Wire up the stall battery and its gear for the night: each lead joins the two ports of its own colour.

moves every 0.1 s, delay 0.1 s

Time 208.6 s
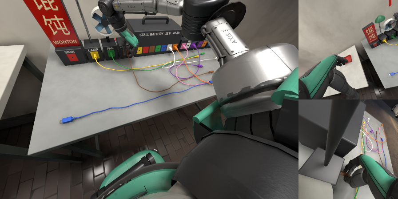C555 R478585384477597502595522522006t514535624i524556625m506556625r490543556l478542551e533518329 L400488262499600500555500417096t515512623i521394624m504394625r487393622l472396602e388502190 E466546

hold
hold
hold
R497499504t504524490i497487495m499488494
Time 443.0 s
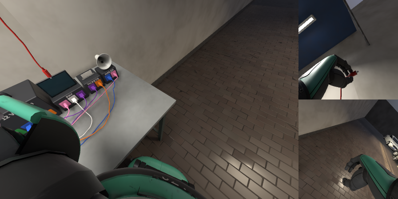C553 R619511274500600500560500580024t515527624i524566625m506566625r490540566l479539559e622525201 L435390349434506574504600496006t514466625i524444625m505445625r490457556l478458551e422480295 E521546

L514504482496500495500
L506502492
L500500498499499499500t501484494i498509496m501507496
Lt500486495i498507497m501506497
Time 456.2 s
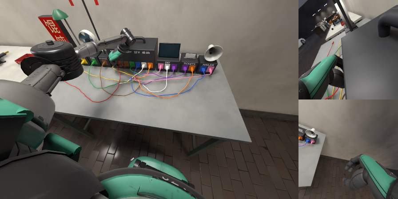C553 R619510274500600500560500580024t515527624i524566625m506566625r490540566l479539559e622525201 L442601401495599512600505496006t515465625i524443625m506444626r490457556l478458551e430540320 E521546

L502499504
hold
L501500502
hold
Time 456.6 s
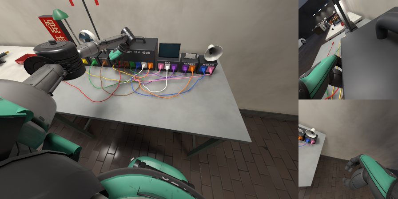C553 R619510274500600500560500580024t515527624i524566625m506566625r490540566l479539559e622525201 L442600402495599512600505496006t514465624i524443625m506444626r490457556l478458551e431541320 E521546

hold
L502500504t503475490i498511496m500512494
L502500506t503473489i498512495m499513493
L503500507
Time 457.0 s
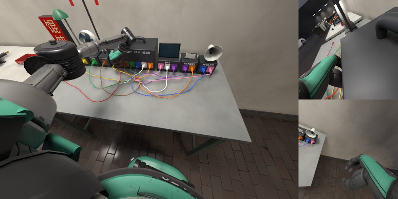C553 R619510274500600500560500580024t515527624i524566625m506566625r490540566l479539559e622525201 L442601402495599511600505496005t514465624i524443625m507444626r490457556l478458551e432541320 E521546

L504500507t504473489
L504500508
L505500508
hold
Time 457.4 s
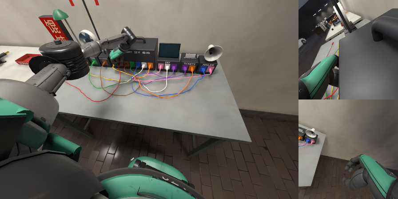C553 R619510274500600500560500580024t515527624i524566625m506566625r490540566l479539559e622525201 L443600404495599511600505497005t512464624i524444625m504444626r490457556l478458551e436541321 E521546

hold
hold
Rt500503500i500499500m500498500 L502501501t506475490i497511496
Rt500503499i499500500 L500500498t505482493i498507497m502510495r500501502l500501501
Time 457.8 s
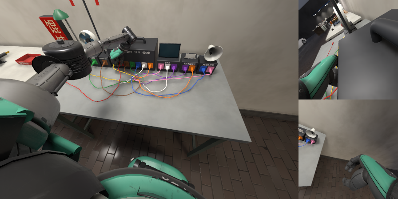C553 R619510274500600500560500580024t515527624i524566625m506566625r490540566l479539559e622525201 L443600404495599511600506497004t512463624i524444625m503443626r490457556l478458551e435541321 E521546

Rt501511497i499496499m500495498r500500498l500500498 L500500497t503496498i499499499m502501498r500502506l501501503
Rt500501500i500501500m500499500r499500500l500500501 L500499497t502506500i500494500m502494499r500501506l501502507
Rt500508498i500497499m500496498r500500499l500500499 L500494497t502508500i500494500m501494499r500502508l500501505
Rt501514496i499493499m500493498r500500497l500500498 L500488495t501508501i500494501m501494500e491491499
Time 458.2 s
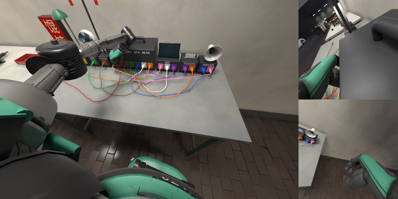C553 R619510274500600500560500580015t516534623i523564624m506563624r490540565l479539559e622525200 L442600402495599512600505496010t514465624i524440625m506440625r490458561l479460556e431540320 E521546

Rt500497501i500502501m500501501r500500501l500500501 L498482486500501500500t501504500i500497500m501497500l500500502
Rt500502500i500499500m500498500r500501500l501500500 L495476476499503500500t500501500i500499500m500499500
Rt499488503i501504501m500505502r500500502l500500502 L494466467499510500500i500501500m500501500r500500501
Rt499493502r500500501 L495458461498518500500l501500501
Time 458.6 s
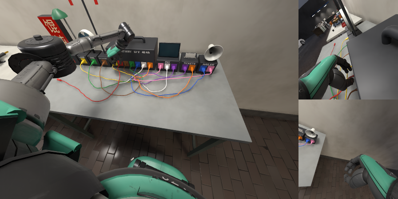C553 R619510274500600500560500580009t516537623i523562625m506560624r490540565l479539559e622525201 L441591395496599512600505493020t515471624i524436625m506435625r490460566l478461558e418535316 E521546

Rl500500501 L496454461497525501500
R500502500 L497455464497529501500
R499511504500501500500 L498457468497530501500
R498523508501503500500 L498457469497531501500
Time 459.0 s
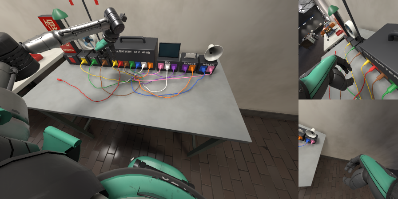C553 R619511275500600500560500580018t515530625i523564625m506563625r490540566l479539560e622525200 L440573380498599510591506458019t515471624i524437625m506436625r490460566l479461559e399529305 E521546

R497536513502504501500 L498457470497531501500
R497546516502505501500 L498457469497530501500
R496554519503506501500 L499458469497530501500
R496559521503507501500 L498458470497530501500
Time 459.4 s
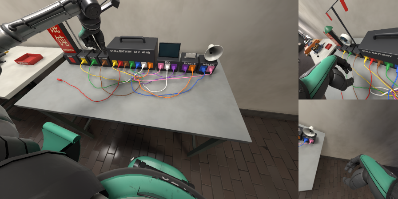C553 R618527280499600502564499576018t515530625i523564625m506563625r490540566l479539560e620528191 L439556367500600507564505423019t515471624i524437625m506436625r490460566l479461559e387527292 E521546

R496561522503507501500 L498458471497530501500
R496561522503507501500 L498458470497530501500
R496561522503507500500 L499458470497531501500
R496559521503507500500 L499459471498530501500
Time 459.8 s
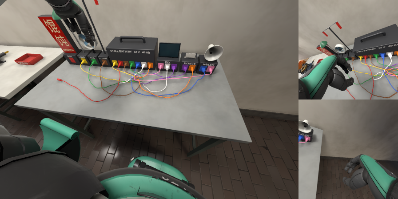C553 R616552289498600506572497570018t515530625i523564625m506563625r490540566l479539560e620530189 L438538355501600503526503403019t515471624i524437625m506436625r490460566l479461559e381527282 E521546

R496550518503506500500 L499464475498526500500
R497537513502504500500 L499471479498521500500
R498520507501502500500 L499483488498512500500
R500507503501501500500 L499494496
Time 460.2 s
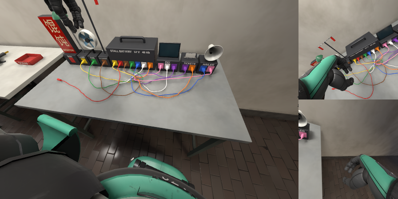C553 R614571296498600509576495565018t515530625i523564625m506563625r490540566l479539560e621533193 L438524345500600501492501400019t515471624i524437625m506436625r490460566l479461559e380527280 E521546

L500499500
L500500500500500500500
hold
B499503501
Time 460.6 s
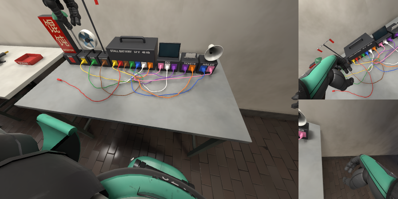C553 R614572296498599510577495564018t515530625i523564625m506563625r490540566l479539560e621533193 L438524344500600500490500400019t515471624i524437625m506436625r490460566l479461559e380527280 E521546

B498508502
B497514504
R497498500 B496519505
B495525507
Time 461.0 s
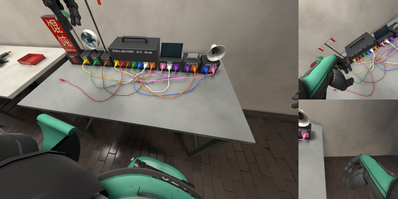C553 R614572296498599510577495564018t515530625i523564625m506563625r490540566l479539560e621533193 L438524344500600500490500400019t515471624i524437625m506436625r490460566l479461559e379527280 E521546

B494530508
B493535510
B492539511
B491543512
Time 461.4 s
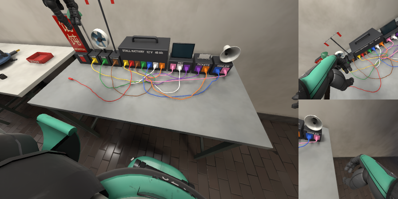C553 R614572296498599510577495564018t515530625i523564625m506563625r490540566l479539560e621533193 L438524344500600500490500400019t515471624i524437625m506436625r490460566l479461559e379527280 E521546

B490547512
B489550513
B488553514
B488555515
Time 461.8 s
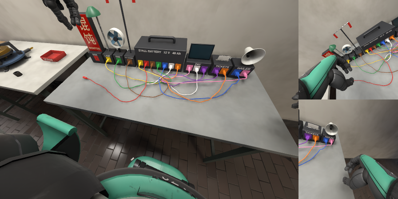C553 R614572296498600510577495564018t515530625i523564625m506563625r490540566l479539560e621533193 L438524344500600500490500400019t515471624i524437625m506436625r490460566l479461559e380527280 E521546

B488557516
B487557516
B487557516
B487557515
